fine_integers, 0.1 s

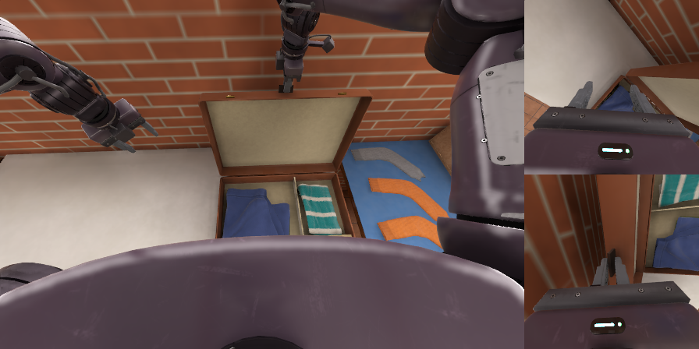R 667 -106 476, 21 0 -98, -98 0 -21, 13. L 473 337 448, 26 -1 -96, 60 -78 17, 69. Base. Camera 125 1 848, 48 -2 -88, -4 -100 0
66662,-10567,47606,-21129,21021,-2267,1255,47342,33688,44788,28460,10057,3779,6906,0,0,0

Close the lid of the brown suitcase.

64875,-10660,48056,-20966,20865,-2503,1206,47246,33651,44847,28458,10057,3796,6906,-5,-1,0
